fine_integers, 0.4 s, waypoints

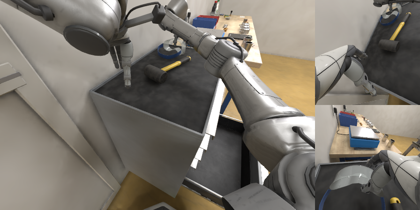R 881 -413 654, 33 7 -94, 21 -98 0, 59, tips 12 12 134, 25 88 135, 7 88 135, -11 87 132. L 501 -43 708, 0 0 -100, -100 0 0, 104, tips 9 10 133, 25 -112 135, 6 -113 135, -11 -113 131. Camera 134 -27 904, 69 -22 -69, -30 -95 0
88142,-41315,65378,-30432,-3217,-5345,5936,1230,1214,13371,2462,8760,13542,676,8779,13545,-1128,8685,13153,50063,-4289,70798,-22216,22212,42,10370,877,991,13309,2490,-11247,13484,646,-11255,13532,-1137,-11330,13127

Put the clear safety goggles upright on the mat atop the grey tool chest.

88147,-41371,65649,-30429,-3216,-5348,6468,1242,988,13356,2471,9043,13536,673,9062,13541,-1126,9165,13151,50062,-4280,70800,-22217,22212,19,10370,877,992,13309,2490,-11247,13484,646,-11255,13532,-1137,-11330,13127
